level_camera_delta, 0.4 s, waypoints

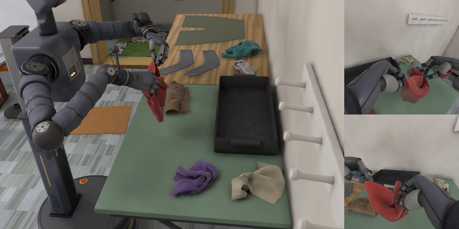R -128 707 1303, 20 70 68, 98 -12 -17, 6, tips 16 36 125, 21 58 126, 4 58 126, -13 58 123, -28 58 109. L -108 671 1415, -18 76 -63, -92 9 37, 0, tips 14 -47 123, 22 -54 127, 3 -47 124, -13 -47 122, -27 -49 109. Base. Camera 1019, -3 55 83, 100 6 0

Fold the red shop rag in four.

R487509465512507502523t499486500i500513499m501513500r500513499l500515500 L499480500503494495500t505466480i497525488m502509494r500500500l500500500 B500500500
